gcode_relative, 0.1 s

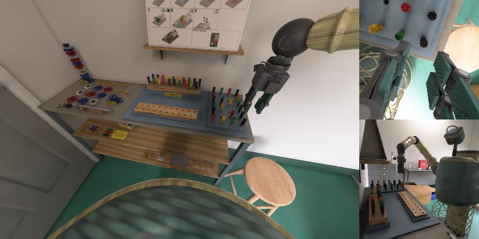R 561 -174 169, 1 0 -100, 4 -100 0, 34. Base. Camera 127 19 486, 66 17 -73, 25 -97 0

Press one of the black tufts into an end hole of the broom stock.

G91 G1 X-0.5 Y-0.4 Z-1.6
